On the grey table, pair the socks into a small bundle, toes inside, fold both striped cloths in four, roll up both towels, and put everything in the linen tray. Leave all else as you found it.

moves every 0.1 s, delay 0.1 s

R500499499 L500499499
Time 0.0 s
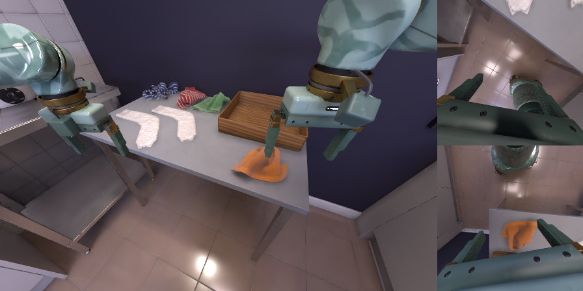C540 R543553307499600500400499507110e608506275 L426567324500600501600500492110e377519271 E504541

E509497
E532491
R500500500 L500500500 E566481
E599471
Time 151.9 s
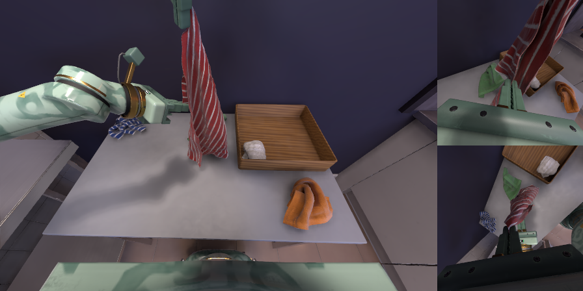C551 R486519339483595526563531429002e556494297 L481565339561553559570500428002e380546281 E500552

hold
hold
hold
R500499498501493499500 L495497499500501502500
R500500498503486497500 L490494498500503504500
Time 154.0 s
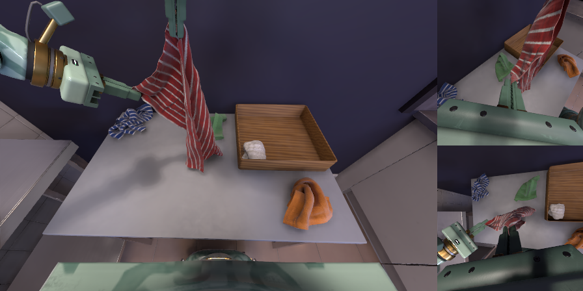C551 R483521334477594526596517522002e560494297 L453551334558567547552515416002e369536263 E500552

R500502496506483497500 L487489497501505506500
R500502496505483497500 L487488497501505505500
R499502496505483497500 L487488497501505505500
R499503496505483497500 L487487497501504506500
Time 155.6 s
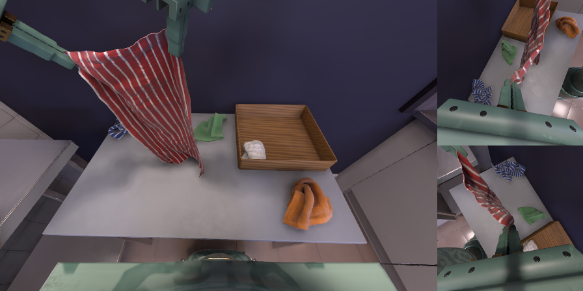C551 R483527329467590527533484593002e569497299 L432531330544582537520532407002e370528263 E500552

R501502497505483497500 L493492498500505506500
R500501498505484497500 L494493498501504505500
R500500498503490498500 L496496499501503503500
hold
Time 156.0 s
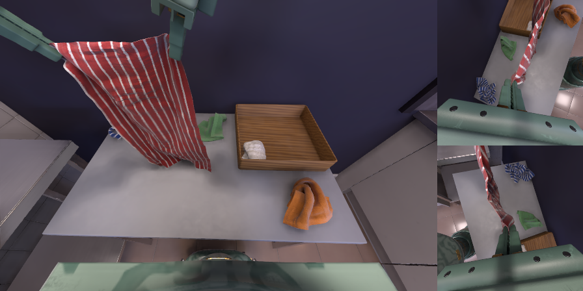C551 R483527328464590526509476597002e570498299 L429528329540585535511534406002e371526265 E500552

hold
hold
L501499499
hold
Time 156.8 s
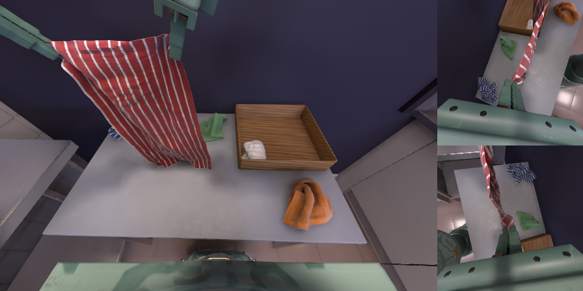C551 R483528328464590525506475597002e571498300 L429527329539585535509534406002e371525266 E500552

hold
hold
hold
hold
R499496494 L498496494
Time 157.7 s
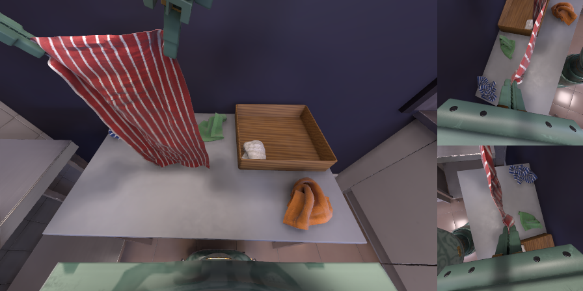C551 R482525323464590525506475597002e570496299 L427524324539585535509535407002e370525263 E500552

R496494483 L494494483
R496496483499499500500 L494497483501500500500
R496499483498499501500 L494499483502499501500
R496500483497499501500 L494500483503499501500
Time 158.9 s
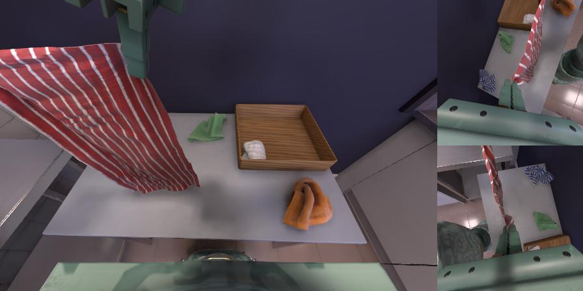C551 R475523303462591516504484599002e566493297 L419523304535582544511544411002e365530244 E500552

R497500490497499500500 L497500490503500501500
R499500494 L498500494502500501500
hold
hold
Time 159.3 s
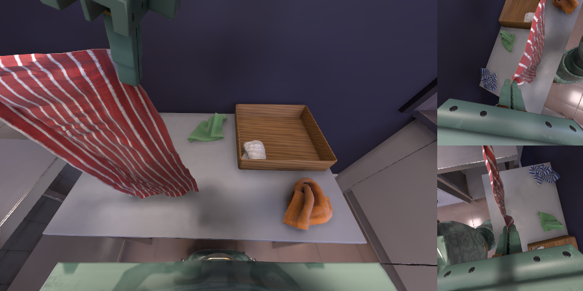C551 R474524300461591513503487599002e565494298 L418524300534581548511547412002e364532239 E500552

hold
hold
R500499499
hold
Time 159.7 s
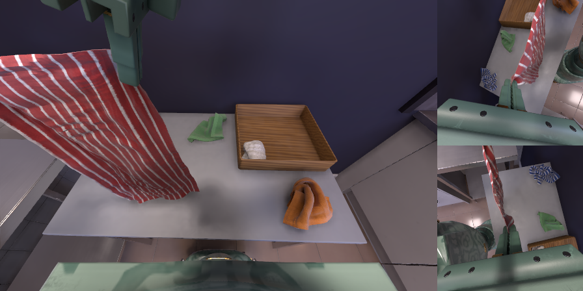C551 R474524300461591513504487599002e565494298 L418524300534581548511547412002e364532239 E500552

hold
hold
hold
hold
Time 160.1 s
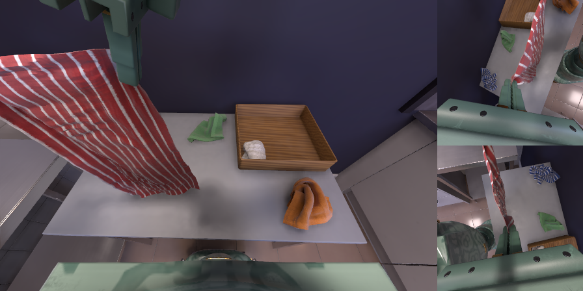C551 R474524300461591513504487599002e565494297 L418524300534581548511547412002e364532239 E500552

hold
hold
hold
hold
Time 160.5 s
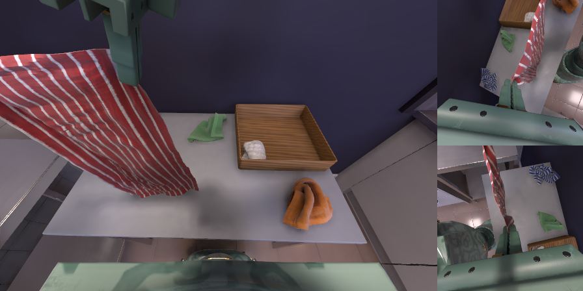C551 R474524300461591513504487599002e565494297 L418524300534581548511547412002e364532239 E500552

hold
hold
hold
hold
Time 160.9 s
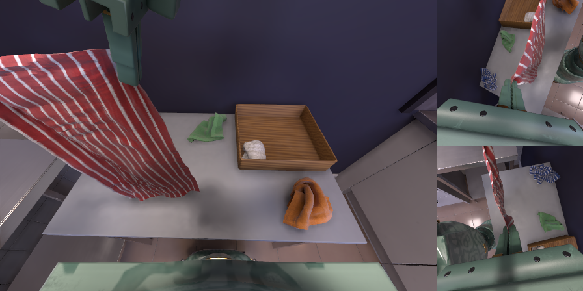C551 R474524300461591513504487599002e565494297 L418524300534581548511547412002e364532239 E500552

hold
hold
hold
hold
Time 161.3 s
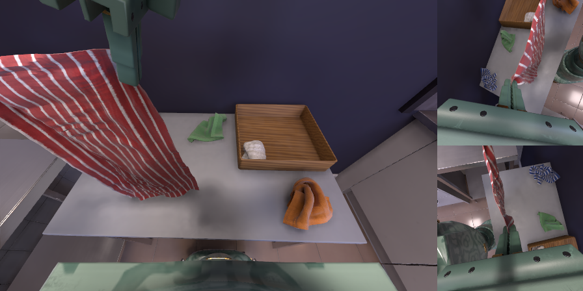C551 R474524300461591513504487599002e565494297 L418524300534581548511547412002e364532239 E500552

hold
hold
hold
R500504501 L500503501
R500509503 L500508503
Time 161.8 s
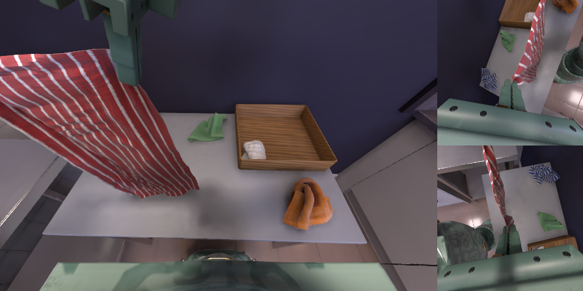C551 R474524300461591513504487599002e565494297 L418524300534581548511547412002e364532239 E500552

R501513505 L500512505
R501514505e502511507 L501514505
R501514506e502513508 L500514506
R500514506e502510506 L500515506
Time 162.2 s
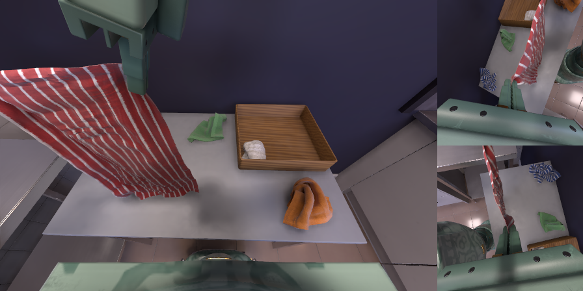C551 R474529302461591513504488599002e565497300 L418528302534581548511547412002e364533237 E500552

R500515508 L500516508499500500500
R500516509501500500500 L500516510498500500500
R501517512 L500516512498500501500
R501518514501500500500 L500517514497501501500
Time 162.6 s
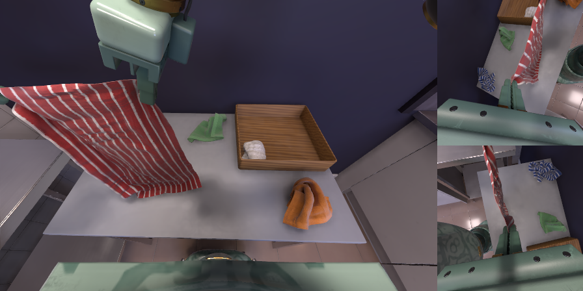C551 R474536305461591513504487599002e566501302 L418535306534582546511545412002e364534236 E500552

R501519516 L500518516497501501500
R501519518501500500500 L500519518497500501500
R501519520501500499500 L500520519498500501500
R501519521 L500520520498501501500
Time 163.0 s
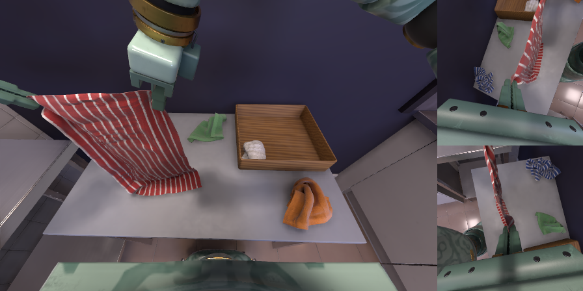C551 R474544312462591514504486599002e567506304 L418543313533584542510541409002e364534239 E500552

R501520521501500500500 L500520521498501501500
R501521523 L500521522497500501500
R501521524501501500500 L500521523497500501500
R501520524 L500521524498500501500
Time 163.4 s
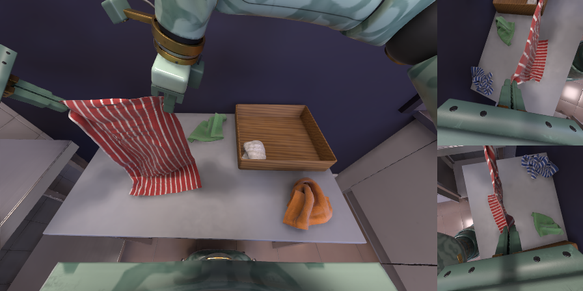C551 R475552322462591515504485599002e567512307 L418552322532587538508538408002e364534246 E500552

R500520524502500499500 L500520524498500501500e503499519
R500520523 L500520524498501501500e504499519
R501519523 L499519524498501502500e505499520
R501520523501500500500 L499519523497500502500
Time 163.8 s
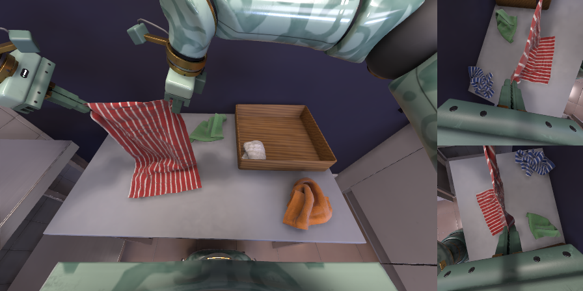C551 R475561332463591517504483598002e566517308 L418561333532588534507534406002e366534254 E500552

R501518523 L500518522497500501500
R501517522501500500500 L500518521498500501500
R501516521502500500500 L500517520498501501500
R501516519 L500516520498501501500
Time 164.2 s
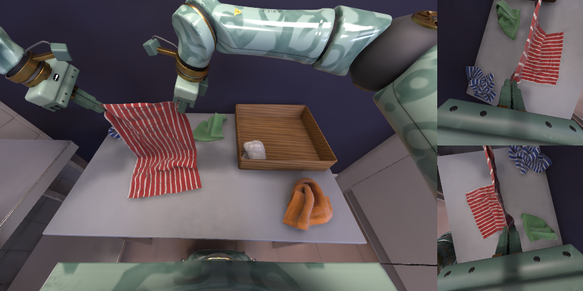C551 R475569342463591518504482598002e564523310 L418569343530590530506530405002e369534263 E500552

R500514517501501500500 L500514518497500501500
R500513516501501499500 L500513516497500501500
R501511514 L499512514498500501500
R501510511 L499510511498500501500
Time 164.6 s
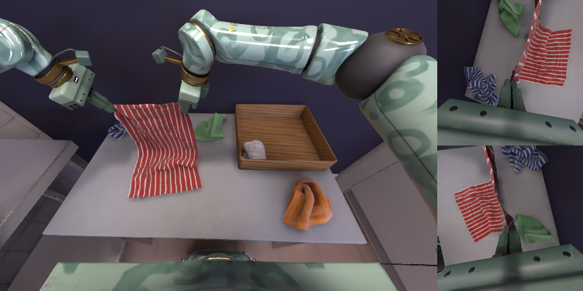C551 R475576350464591520505481598002e561527310 L418576351529592526505526403002e373536271 E500552

R500506506501500500500 L500505506
hold
hold
L500499499
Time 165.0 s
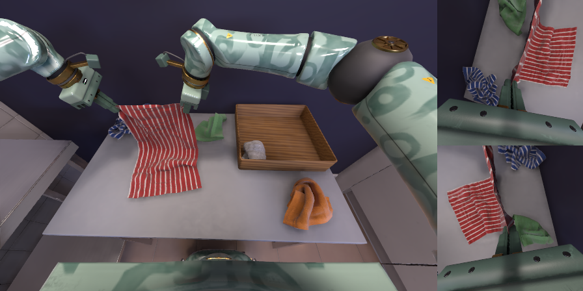C551 R475579353465591521505480598002e560529310 L418579354529593524505524403002e375537274 E500552

R501499500
hold
hold
hold
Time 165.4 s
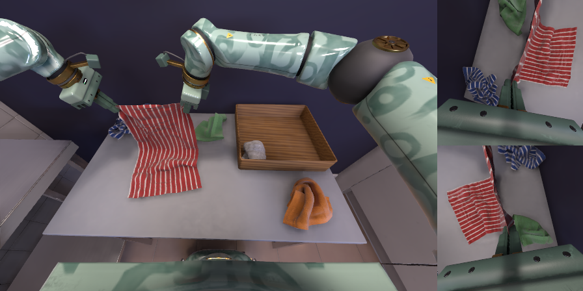C551 R475579353465591521505480598002e560529310 L418579354529593524505524403002e375537274 E500552

hold
hold
hold
R500499503501500501500 L500499502
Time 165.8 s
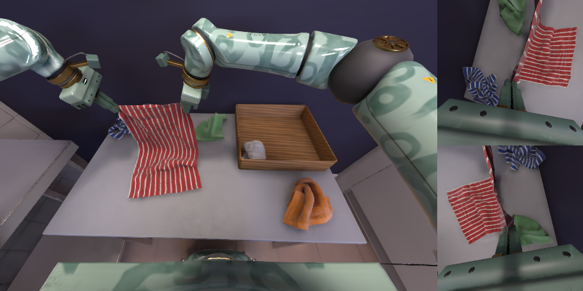C551 R475579353465591521505480598002e560529310 L418579354529593524505524403002e375537274 E500552

R499498507502500501500 L499499505
R499498510502500501500 L499498508
R499498512502500501500 L498498510
R499498513502500501500 L498498511
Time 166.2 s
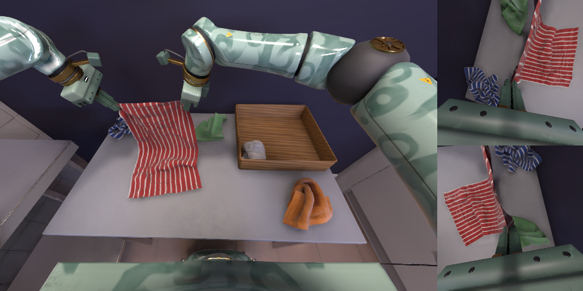C551 R475578357464590523506478597002e560529311 L418578357529593524505524403002e376536276 E500552

R499497514502500501500 L499498511
R499497513502500501500 L499498510
R499497512502500501500 L498498510
R499498511502500501500 L498498508
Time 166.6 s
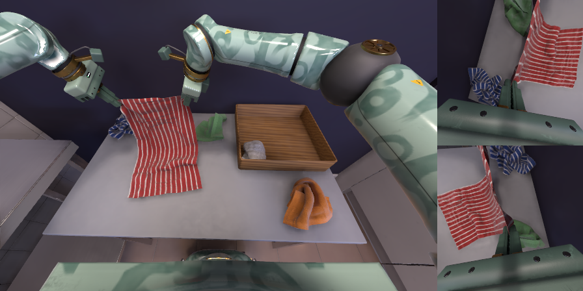C551 R475578362463589525506475597002e557530310 L417578362529593524505524403002e378536280 E500552

R499498509502500501500 L499498507
R499498505502500501500
hold
hold
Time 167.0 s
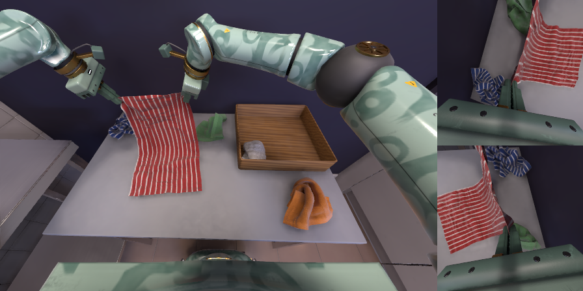C551 R474577366462588527506473596002e555530310 L417577364529593524505524403002e380536282 E500552

hold
hold
hold
hold
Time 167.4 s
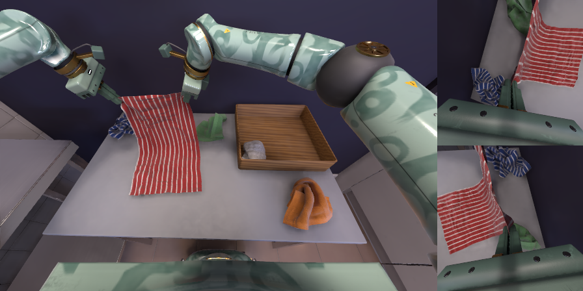C551 R474577366462588527506473596002e555530310 L417577364529593524505524403002e380536282 E500552

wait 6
R502502493 L501502493
R503505487 L502504486
R504506482 L502505481
R504507480 L502506479
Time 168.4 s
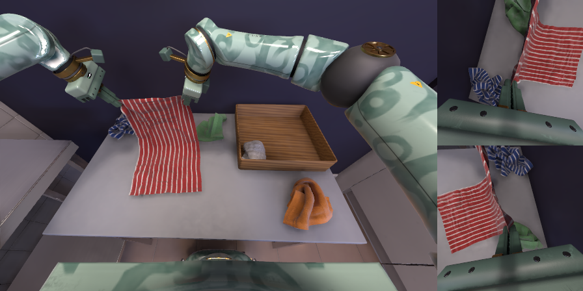C551 R475579362462588527507473596002e558530311 L417579361528593525505524403002e378537280 E500552

R504508479 L502507477
R505509478 L502508476
R505509478 L503509476499501500500e491499484
R504510478 L503509477
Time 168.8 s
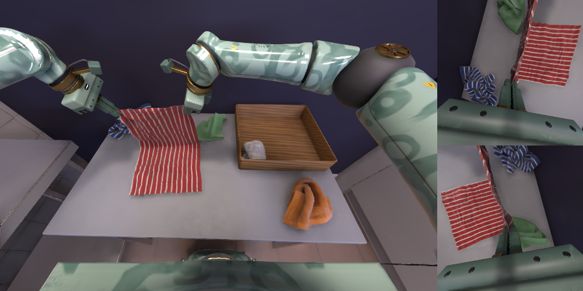C551 R476582354462588528506473596002e564531311 L418582351529593525505524403002e374538273 E500552

R504511479501500499500 L502510478501500501500
R503512479503500498500 L502512477503499501500
R503513479503500497500 L501514477504498501500
R503514479503499496500 L501515477504498501500
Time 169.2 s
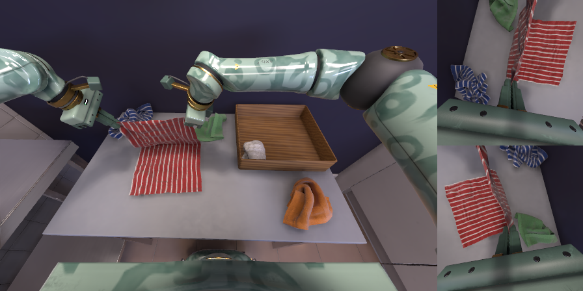C551 R477587345463588530506470595002e567532311 L419587342527592527505527404002e370539265 E500552

R504516479504499496500 L502516477504498501500
R503516479504500497500 L502517478504498501500
R503517479504500497500 L502518478504499502500
R503517480504500497500 L502518479504499502500
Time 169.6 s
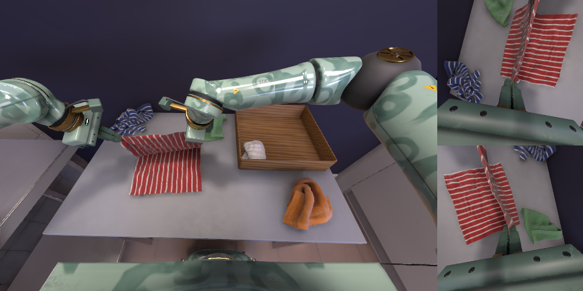C551 R478594336467588535504465593002e567532311 L420594333525591534507533406002e366540255 E500552

R503517481503499497500 L502517480504498501500
R503518482503499497500 L502517481504498501500
R503518482504500497500 L502518482504499501500
R503518483504501497500 L502518483503499501500
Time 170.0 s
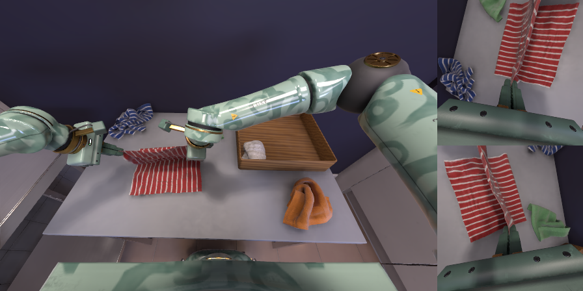C551 R479602329471587539502460592002e565534311 L421602325522589540509539408002e365541247 E500552

R502519484504501498500 L501519483503499501500
R502520484504500498500 L501520484504499501500
R502520485503500498500 L502520484504499501500
R503520485503500498500 L502520484503499501500
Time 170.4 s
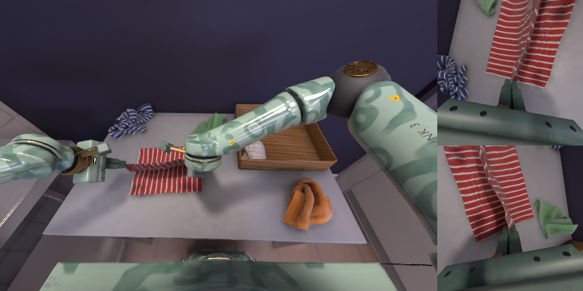C551 R480611322474586544501455589002e561537311 L421610318520587545510544411002e364541242 E500552

R503520486504501498500 L502520485503500500500
R502519486504501498500 L502519486504500500500
R502517487504501498500 L501518487504499501500
R502516488504500498500 L501516488503499501500
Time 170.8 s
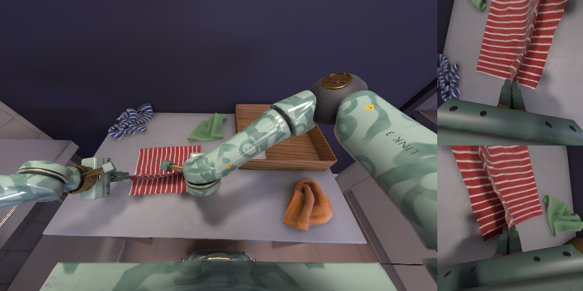C551 R481619316477584549501450587002e556541311 L422619312519585549510548413002e364542240 E500552

R502515490503500498500e482501497 L502513490503499501500
R502512492503501498500e480493497 L501511492503499501500
R501506495e486492498 L501507495
L500502498501500500500
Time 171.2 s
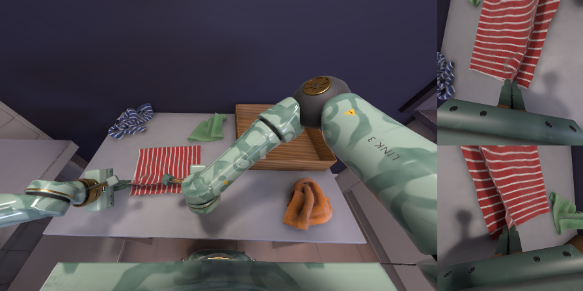C551 R481625312480582553500446584002e549542310 L423625308518583553511552415002e364543240 E500552

hold
hold
hold
R500502498 L500502498
R501505496499499500500 L500505496499500500500
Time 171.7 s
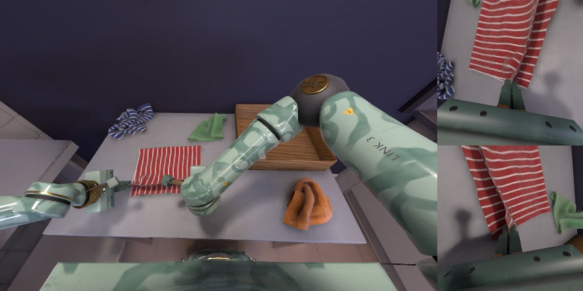C551 R481625312480582553500446584002e547541310 L423625308518583553511552415002e364543240 E500552

R501507495498499500500 L500507494498500500500
R501508494497500500500 L500508493
R501509494498500501500 L500509493499501500500
R502509494498499501500 L500509493498501500500
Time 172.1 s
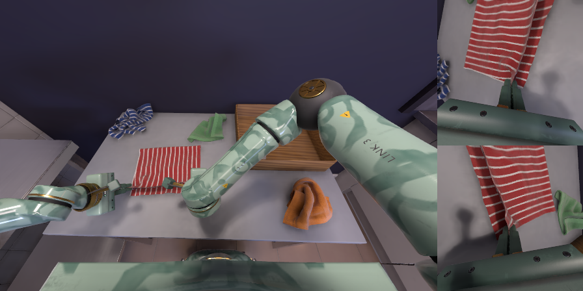C551 R482628310480584551500448586002e548543310 L423628306518584552511551414002e364544240 E500552

R502507494498499500500 L500507493498500500500
R501505495498500500500 L500505495498500500500
R500503497 L499503497
R501501499499500500500
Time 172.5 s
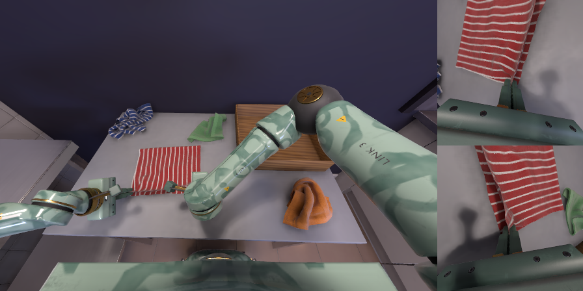C551 R482631308479585548500451587002e548546309 L423631304518585549511548413002e364544240 E500552

hold
hold
hold
R500499500500500500510 L500499500500500500510
